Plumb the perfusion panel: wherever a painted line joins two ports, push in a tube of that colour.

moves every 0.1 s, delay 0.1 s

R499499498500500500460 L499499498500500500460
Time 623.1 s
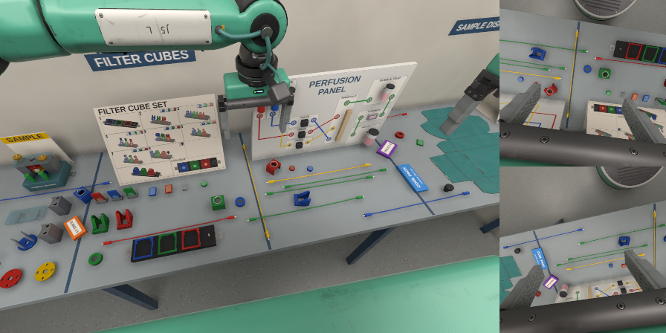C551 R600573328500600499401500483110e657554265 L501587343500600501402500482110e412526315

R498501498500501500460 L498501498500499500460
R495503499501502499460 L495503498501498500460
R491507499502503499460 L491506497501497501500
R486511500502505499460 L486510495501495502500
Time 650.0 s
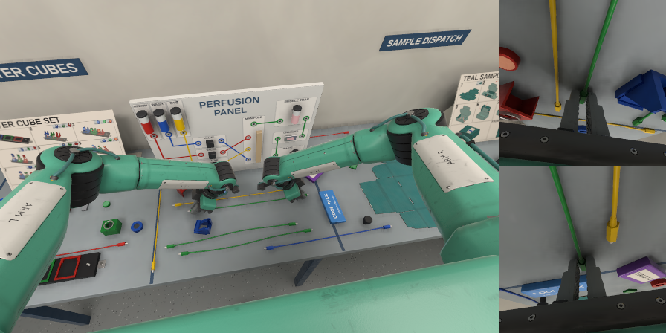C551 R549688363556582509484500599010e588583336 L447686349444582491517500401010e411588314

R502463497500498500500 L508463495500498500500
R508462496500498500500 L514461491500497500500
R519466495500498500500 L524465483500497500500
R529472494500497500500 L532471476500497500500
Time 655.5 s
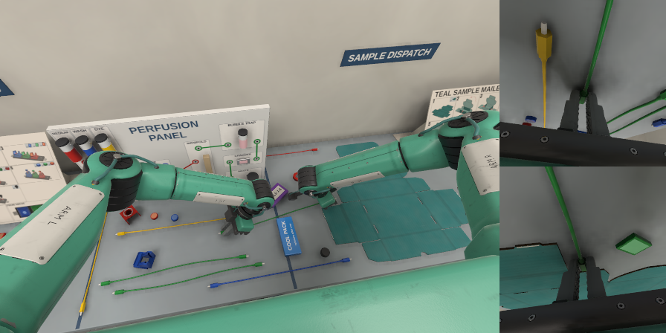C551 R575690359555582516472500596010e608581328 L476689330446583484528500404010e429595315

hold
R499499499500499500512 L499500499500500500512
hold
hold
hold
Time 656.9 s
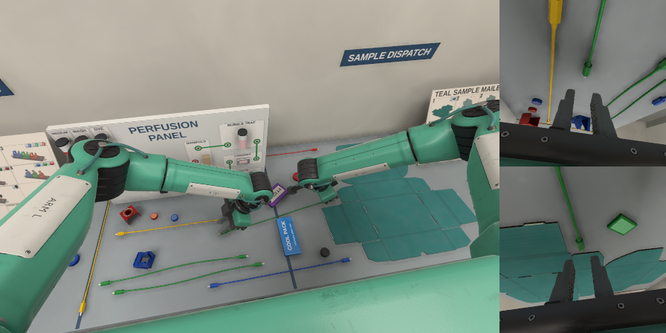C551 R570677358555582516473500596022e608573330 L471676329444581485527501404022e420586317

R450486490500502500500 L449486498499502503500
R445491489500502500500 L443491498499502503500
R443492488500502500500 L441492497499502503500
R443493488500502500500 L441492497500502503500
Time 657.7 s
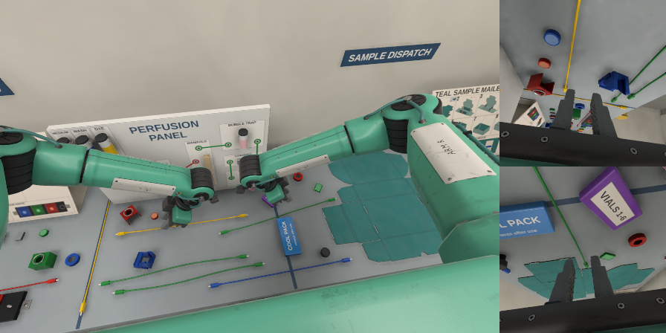C551 R526669349556582512478500598022e574580340 L425667328437576486521500402022e386572308

R444492488500502501500 L442493497499502503500
R447495489500502501500 L445495497500502503500
R452498490500502500500e452504498 L450497498500502503500
R461505491e453496498 L459504498499502503500
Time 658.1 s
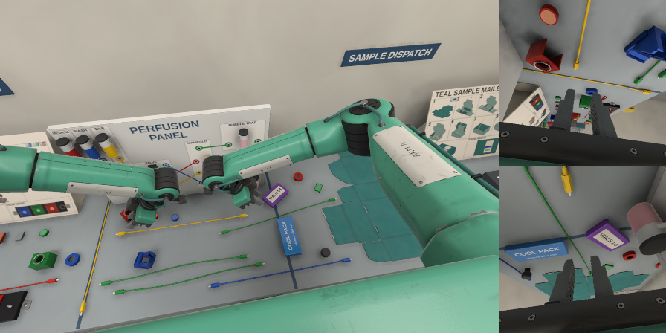C551 R501667345557582510482500598022e554583341 L399665327433573487519500402022e373567299

R471513494501501500500e462499496 L470512499499502503500e489510488
R483520497 L482518499500502503500e494521491
R493522498500501501500 L492522499500501502500e501521497
R499520499500501501500 L498519499
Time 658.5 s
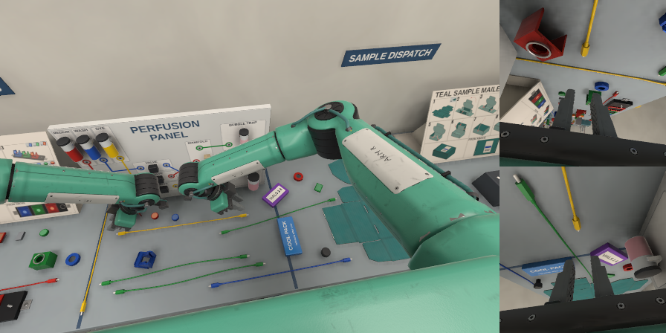C551 R492675343557581510483500599022e543586338 L390673327430570488517500401022e370572295

R501514499 L501513499
R501508499 L501507499
L501503499
L501500499
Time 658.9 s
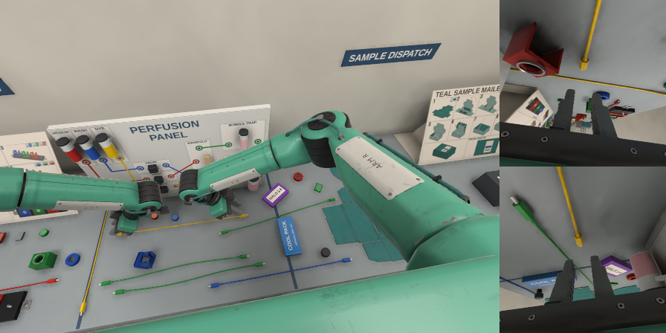C551 R492679343557582510484500599022e542588337 L389677327430570488516500401022e371575296

hold
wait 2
L501499499500500501500
R503500500 L503498500
hold
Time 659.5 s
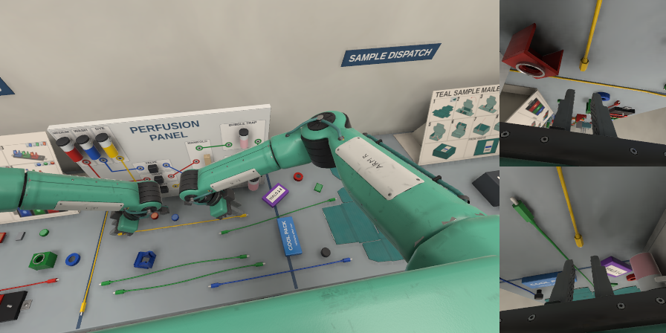C551 R492679343557582510484500599022e542588337 L389677327429570488516500401022e372575296

hold
hold
R502503498 L502504499
R504509498500501500500 L503511500
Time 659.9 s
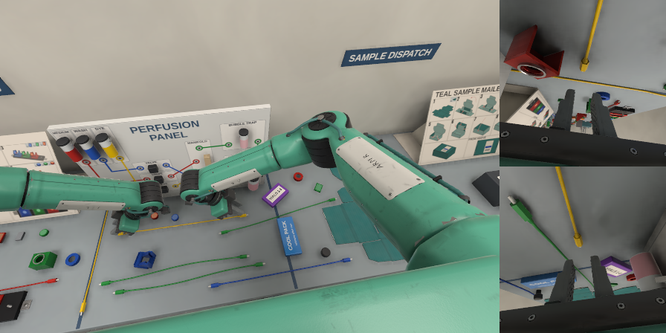C551 R492679343557582510484500599022e542588337 L390677327429570488516500401022e372576296

R505516498 L503518501500500499500
R504520498 L502521501e506519499
R503519498 L502519500e504522496
R501515499 L501515499e503519496
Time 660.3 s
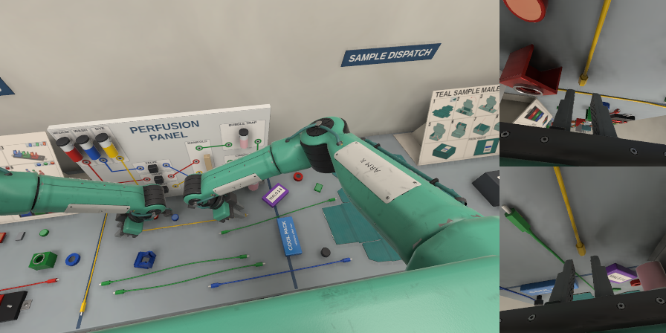C551 R493687342557582509485500599022e541593335 L390685327430570488517499401022e374583296

R501510499 L501509499
R501505500500500501500 L502504499
L502501500
R501500499
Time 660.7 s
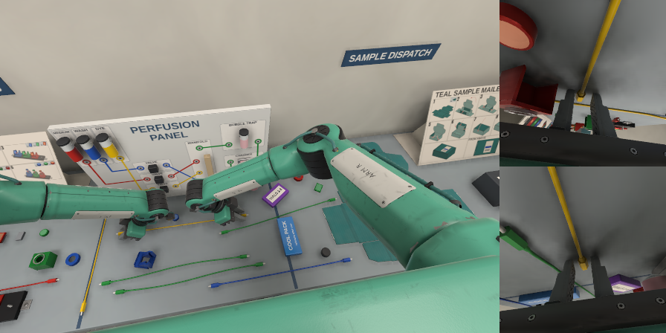C551 R494690343557582509485500599022e541595335 L390689328430570488517500401022e375586296

hold
hold
R501500499500500500478 L501501500500500499478
hold
L501500498
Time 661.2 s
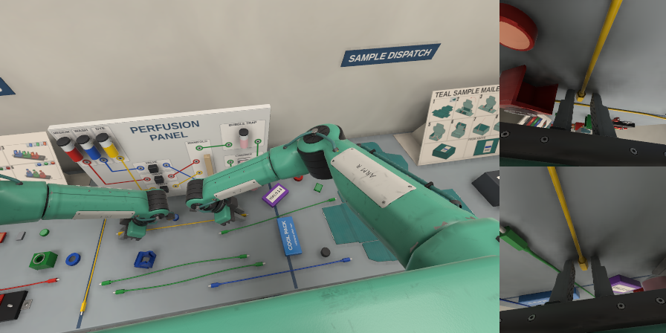C551 R493690342557582509485500599011e541595335 L390689328430570488517500401010e375585296

hold
hold
hold
R501496500 L502496498
R500490499 L502491498500501500500
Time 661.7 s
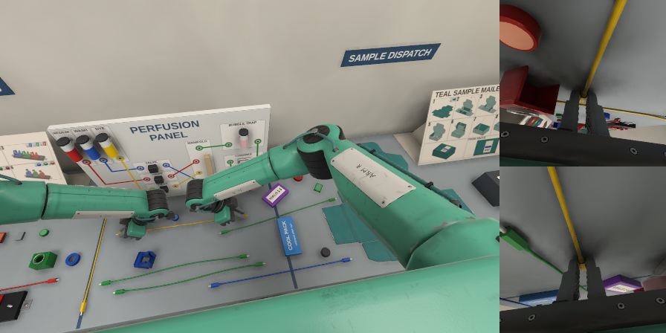C551 R494689342557582509485500599010e541594335 L391688327430570488516500401010e374585295

R499480499500498500500 L502480500500503500500
R498472499500496500500 L503471501500505500500
R498465499500492500500 L504464502500509500500
R498461499500489500500 L504461502500513501500
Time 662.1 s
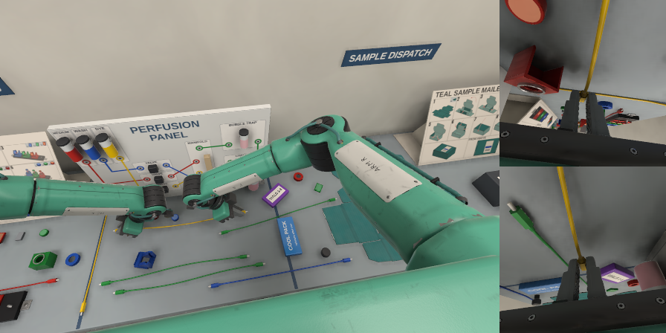C551 R493679342556582512478500598010e543588338 L391678328429571494509500400010e371578294

R497462500500487500500 L504462503500516501500
R498466501500486499500 L503466503500518500500
R499473501500486499500 L502472503500517500500
R500479501500488500500 L501479502500515500500
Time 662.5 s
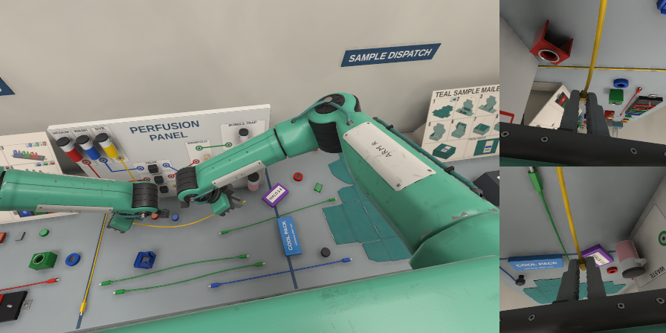C551 R491665343552582523459500591010e544577341 L392664330430571512484500401010e366567292

R500486500500492500500 L501486501500511500500
R501491500500495500500 L501491501500507500500
R501496500500497500500 L501495500
hold
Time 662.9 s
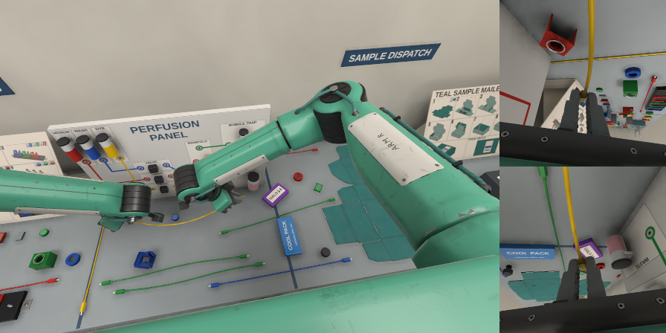C551 R491661343550582528451500587010e545573342 L392660330432571519473500404010e364563290

hold
hold
B500503501
B498510503
B496522506
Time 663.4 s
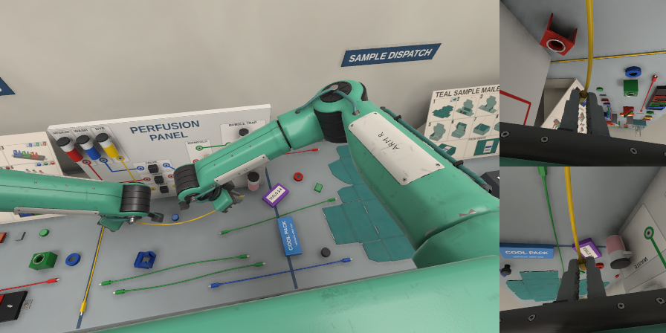C551 R491661343550582528451500587010e543573341 L392660330432570519473500404010e362563289

B494534510
B492544514
B490552516
B489559518
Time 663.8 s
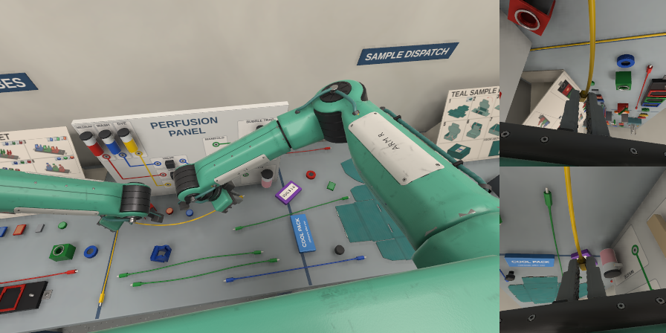C551 R491661343550582528451500587010e540573340 L392660330432570519473500404010e359563288

B488564519
B487566521
B487567521
B488565520
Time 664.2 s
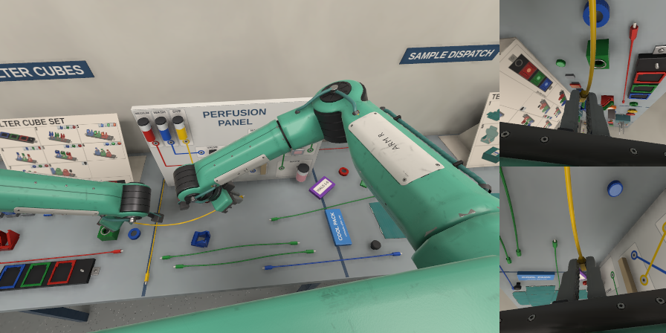C551 R491661343550582528451500587010e541573341 L392660330432571519473500404010e360563288

B489561518
B490554517
B491546515
B493536512
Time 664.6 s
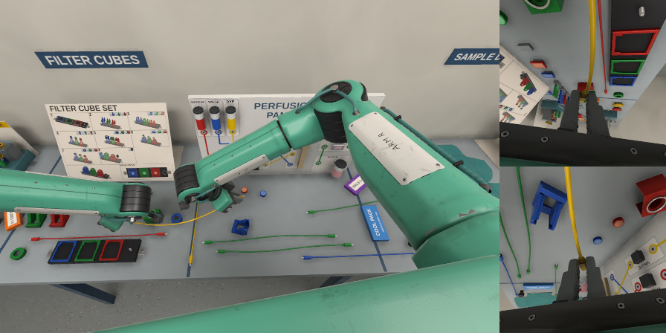C551 R492661344550582528451500587010e547573342 L393660331432571519473500404010e365563291

B496526508
B498514504
hold
hold
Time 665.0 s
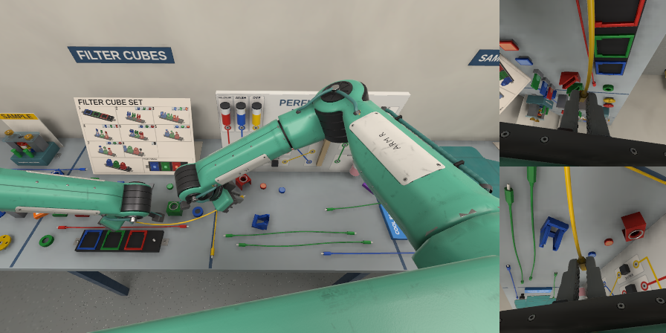C551 R492661344550582528451500587010e547573342 L394660331432571519473500404010e366564291

hold
hold
hold
hold
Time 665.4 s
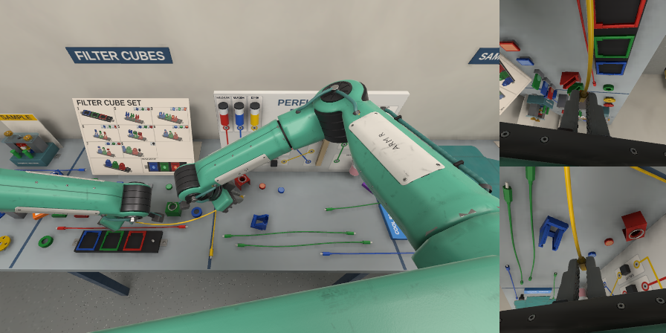C551 R491661343550582528451500587010e545573342 L392660330432571519473500404010e363563290

hold
hold
R503500501500498500500 L505497501500502500500
R504500502500497500500 L509497503500504500500
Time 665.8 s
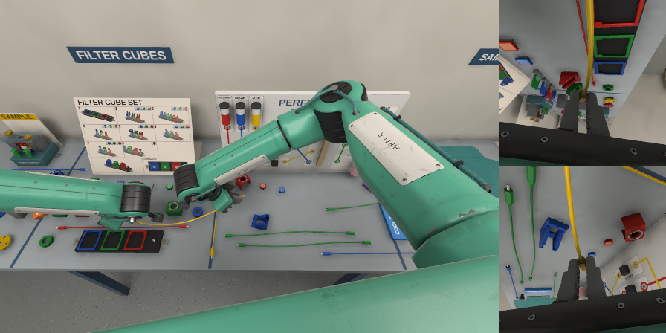C551 R491661344550582528451500587010e545573342 L393660330432571519473500404010e364563290

R506501505500494500500 L516495507500508500500
R509502508500491500500 L524493510500511500500
R512502511500488500500 L532490514500515500500
R513503513500486500500 L538489517500518500500
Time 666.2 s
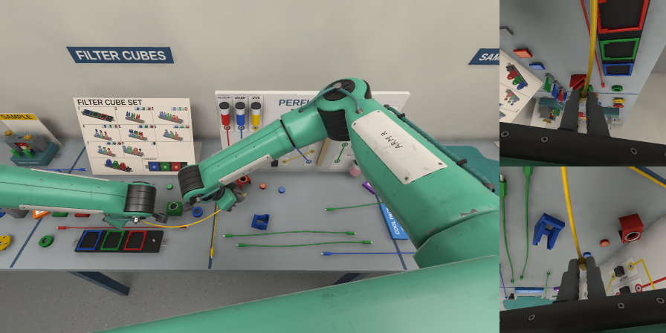C551 R494662346547582533442500581010e549571343 L400658334435571528461500408010e368562295

R514504514500485500500 L541488518501519500500
R515504514501484500500 L542489518501520500500
R515504515501484500500 L542488518500520500500
R514504514500484500500 L542488519500520500500
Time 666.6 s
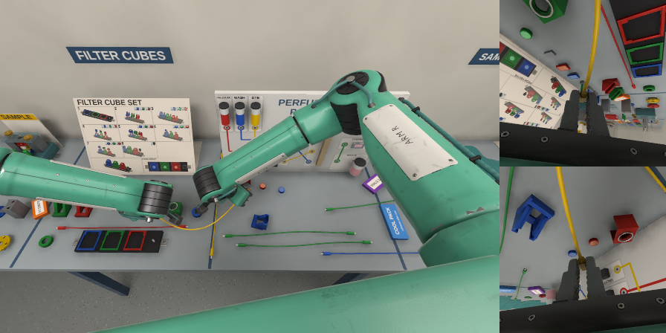C551 R499664353538582543425500566010e555568344 L417653342445570545436500423010e375559302

R514504514500484500500 L543488518500520500500
R514504515500484500500 L543488518501520500500e522488515
R514504514500484500500 L543488518500520500500
R514504514500483500500 L543488518500520500500
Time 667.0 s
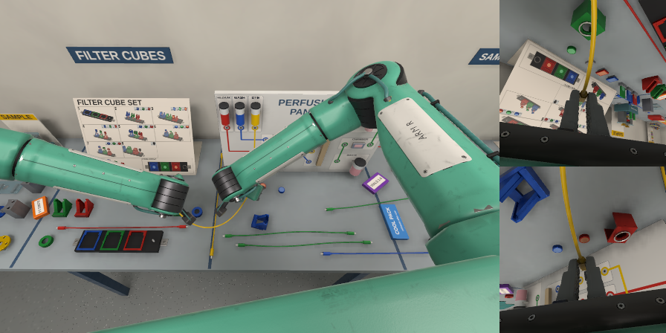C551 R505667359527582551412500547010e563564344 L434649350460570559417500444010e384554308

R514504514500483500500 L543488517500520499500
R513504514500484500500e524500498 L543489517500520499500
R512506516500485500500e529509496 L541489517500520500500
R510507520501485500500e525508496 L540489516501519500500
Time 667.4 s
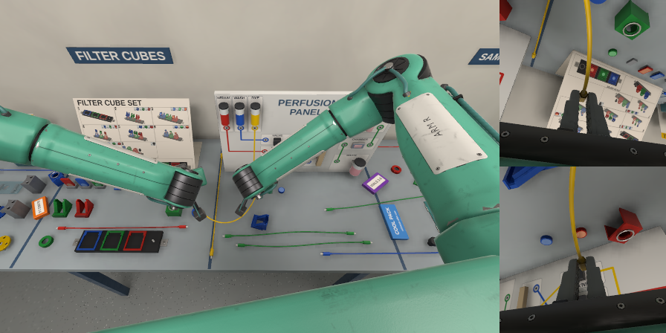C551 R510669365514582555403500525010e574563343 L452644358479571568404500471010e391549312

R507507525501486500500e523511495 L535491517501517499500
R505508527500488499500e519513495 L528494518500515499500
R502507526500491500500 L520496517500511500500
R500506523501493500500 L514499514500508500500
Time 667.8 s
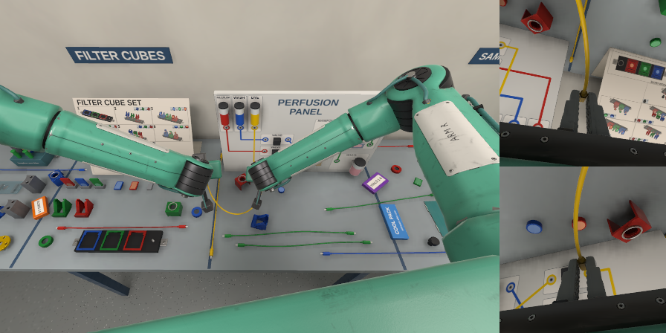C551 R512673377502582557400500504010e581567341 L467641367496570571400500496010e396547314

R500503517500495500500 L507501510
R499501510 L502501506500502499500
R500499505 L500500503
hold
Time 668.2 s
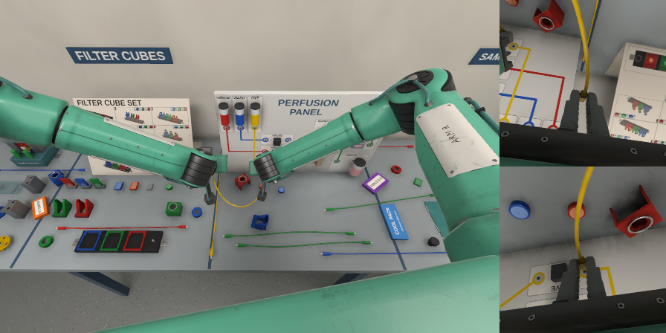C551 R512675383500582557400500500010e581567341 L469642371500570571400500500010e397547314

R500499499501500500500
hold
hold
hold
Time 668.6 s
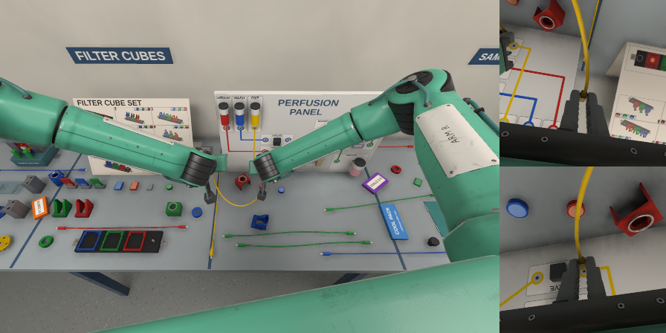C551 R512675383500582558400500500010e581568341 L469642371500570571400500500010e397547314

hold
R499499498 L499499498
R498499498 L498499498
hold
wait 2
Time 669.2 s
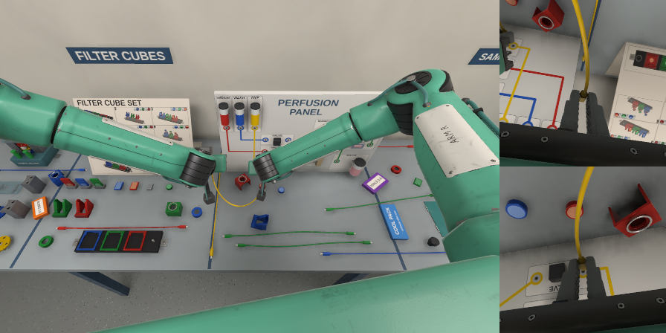C551 R512675383500582558400500500010e581568341 L468642370500570571400500500010e396547314

R502501502498501500500
R504503505497501500500e502507499
R503502508e504510498
R502501507e506511497
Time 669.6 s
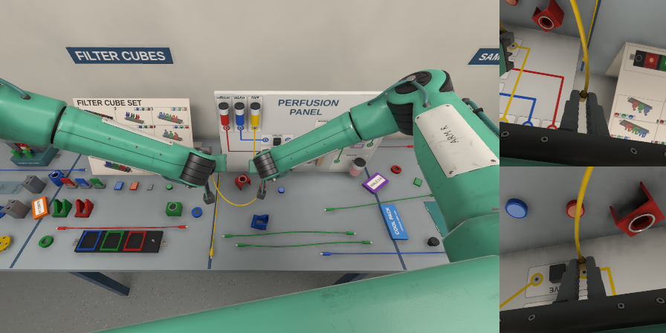C551 R513676385500583555400500501010e582569341 L468642370500570571400500500010e396547314

R501499507
R500499505 L500500498
R499499504
R500499504
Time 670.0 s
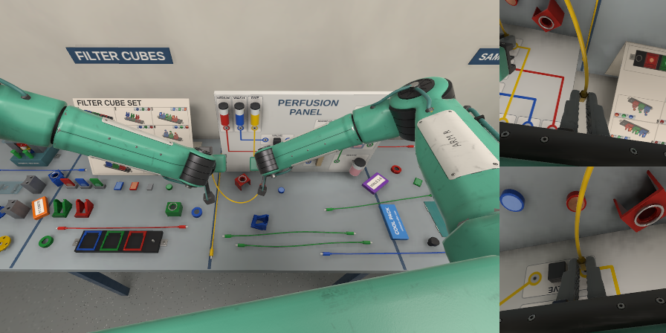C551 R513676388500583555400500501010e583571340 L468642370500570571400500500010e396547314

R501499506
R501499508
R502499511502501500500
R502499515504501500500
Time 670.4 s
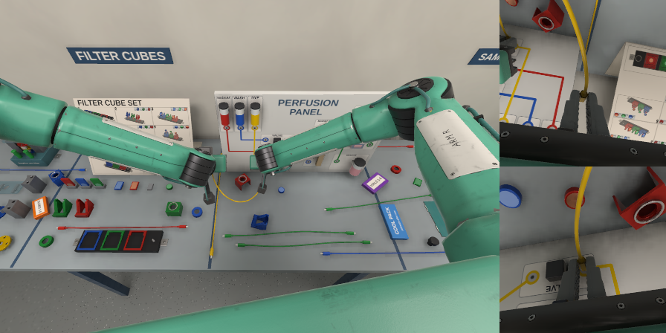C551 R513676389500584554400499500010e583571341 L468642371500570571400500500010e396548315

R503499518
R504499519505501499500
hold
hold
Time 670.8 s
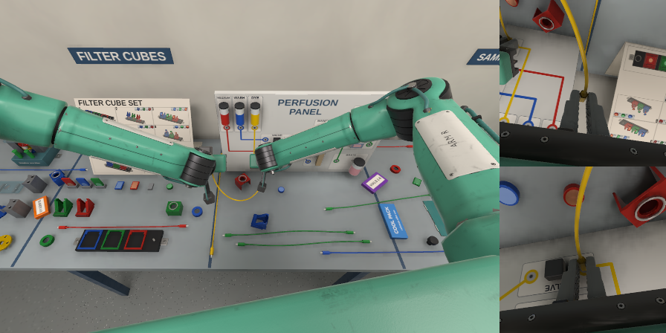C551 R513676392500583556400500501010e582572342 L468642371500570571400500500010e396548315

R503499510502501500500
R502499505501501500500
R501499501501500500500
R501499499501500500500
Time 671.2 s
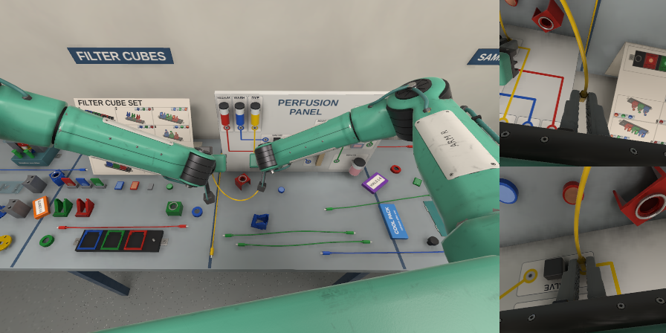C551 R513676391500583555400499501010e582571341 L468642371500570571400500500010e396548315

R501499498
hold
hold
R500499500500500500512
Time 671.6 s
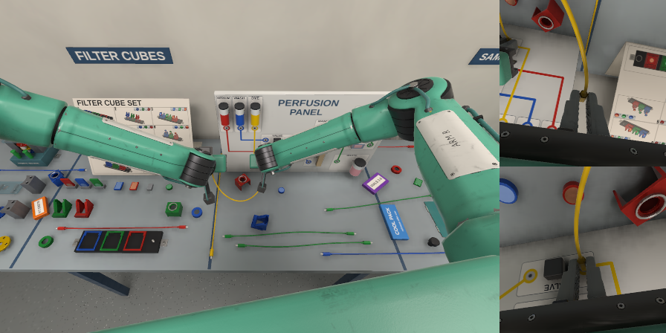C551 R513676390500583556400499501010e583571340 L468642370500570571400500500010e396547314

hold
R500498499
R500496495
R500492490500501500500 L501498499
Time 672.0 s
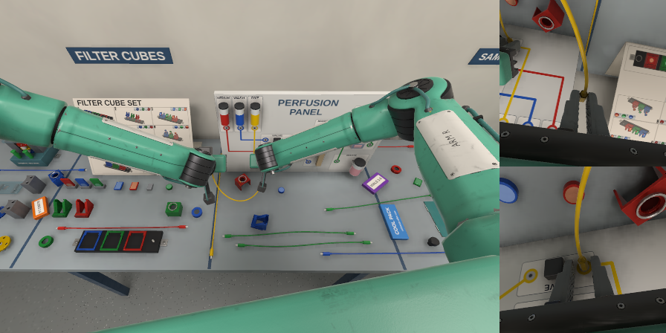C551 R513676390500583555400499501022e583571340 L468642370500570571400500500010e396547314

R501487483500502500500 L505497498
R505481476500504500500 L515493497
R512476471500505500500 L525489496
R524474471500507500500 L538483495500500501500e530490510
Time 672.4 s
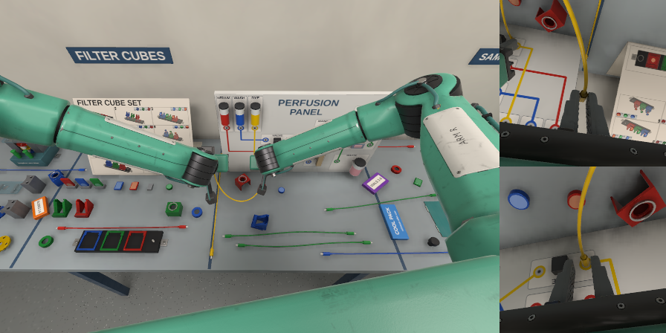C551 R515668381503583555400499506022e588567340 L474640370500570571400500500010e401547315

R535472474500507500500e530481491 L547479495499501501500e538488511
R543471479500508500500e536478487 L551478495e540489510
R546469482500508500500e541478483 L549479498
R547470482500508500500e543480479 L541486505e523498506
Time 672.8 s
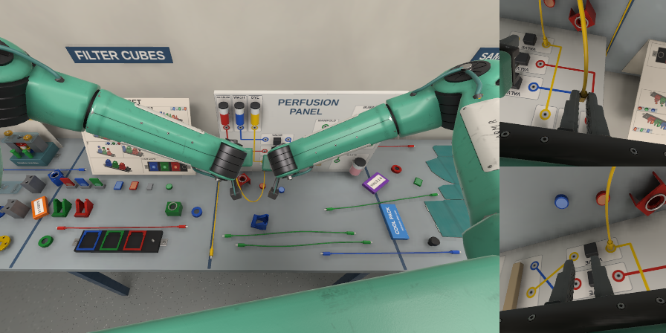C551 R529658372508583555401499515022e603558334 L491632368500571570400499500010e417542320

R545471483500507500500 L531493515500501500500e527503505
R538476486500506499500 L517502523
R528480489500505499500e529496480 L508505527
R517487493e521503485 L501505523
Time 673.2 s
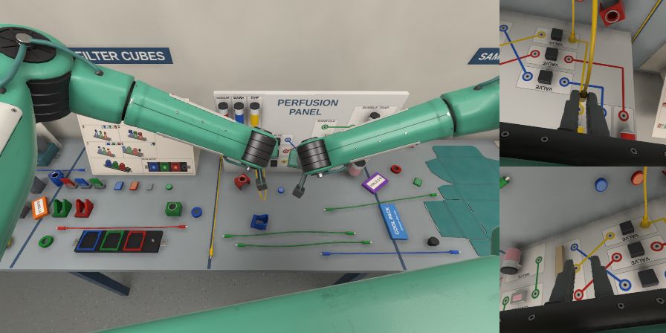C551 R547646366513583554403499525022e619553325 L503631378500571570400499501010e425544322

R508494496500502500500e512507491 L499503515
R503497498 L499500506500500500500
hold
hold
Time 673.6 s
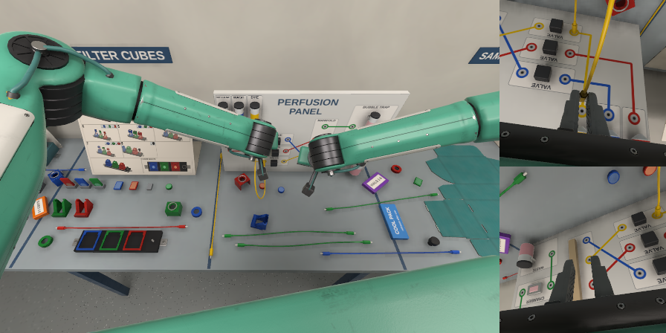C551 R550644365514583554404499527022e623554322 L503631382500572570400499501010e426545322

hold
hold
L496495502501499499500
L493492505502498499500
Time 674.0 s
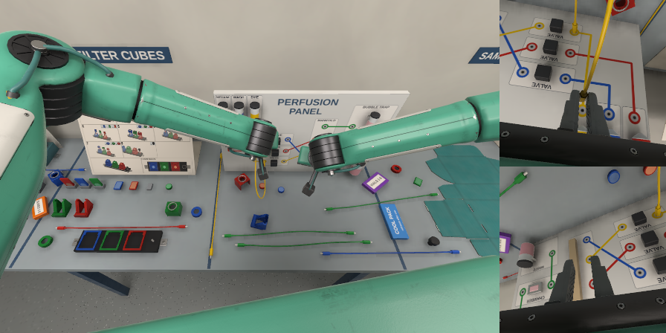C551 R550644365514583554404499527022e623554322 L502630383500571571400500500010e426545322

L494493507
L497497507
L499499507
L500499507
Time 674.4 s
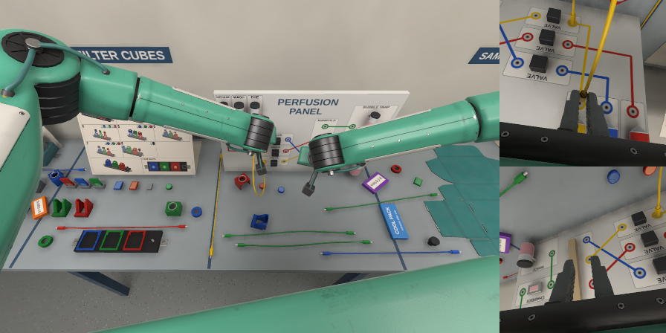C551 R550644365514583554404499527022e623554322 L502629386499570571400500499010e425544322

L499499507
L499499507
L499499506
L499499504
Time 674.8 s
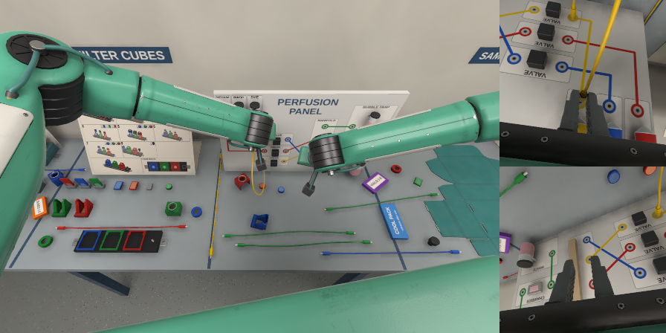C551 R550644365514583554404499527022e623554322 L502629389499570571400500499010e426545322

L499499504
L499499504
L499499505
L499498508501500500500
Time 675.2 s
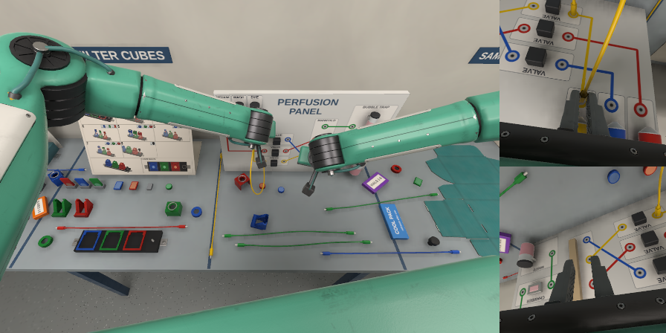C551 R550644365514583554404499527022e623554322 L502629391499571571400500499010e426545322

L498498511502500500500
L497498514504499500500
L496498517505499499500
L496497518
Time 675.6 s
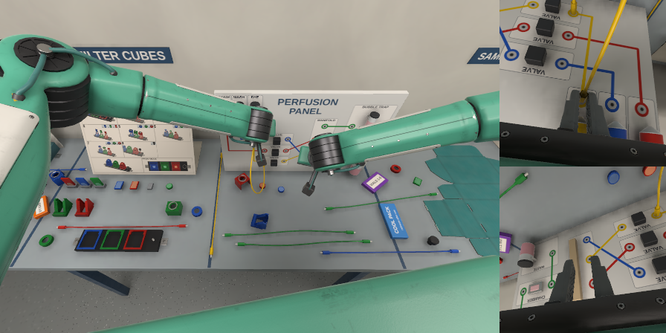C551 R550644366514583554404499527022e623554324 L502629394500570571400500499010e427546324

L496497518
hold
L497498509
L498498505503500500500
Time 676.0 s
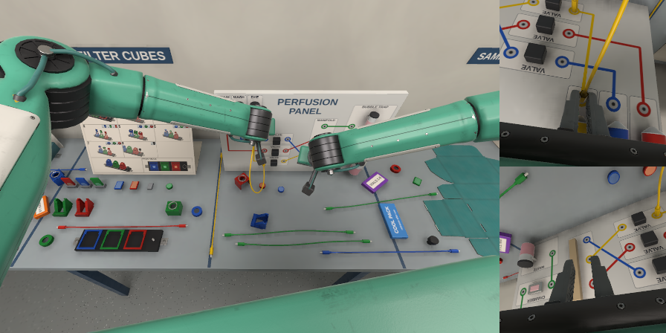C551 R550644366514583554404499527022e622554323 L502629394500570571400500499010e427546323

L498499501501500500500
L499499498
L499499498
hold
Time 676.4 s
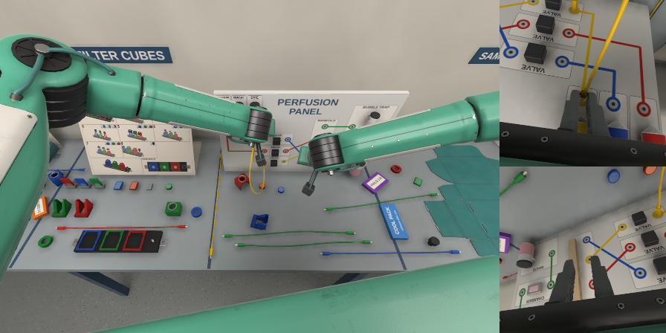C551 R550644365514583553404499527022e623554322 L502629392500570571400500499010e426546322

hold
L499499499500500500512
hold
L499498498
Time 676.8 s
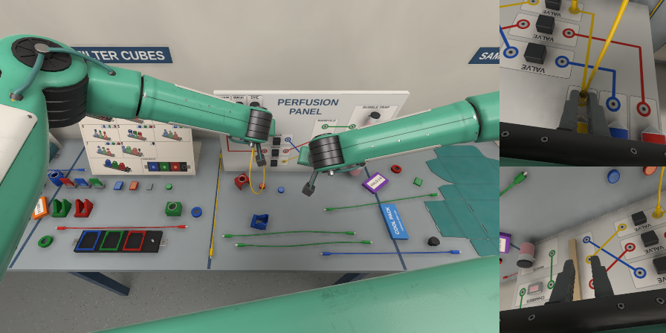C551 R550644365514583554404499527022e623554322 L501629393500570571400500499022e426546322

L499496495
L498493489500498500500
L498489483500496500500
R498497498 L496487475500492500500
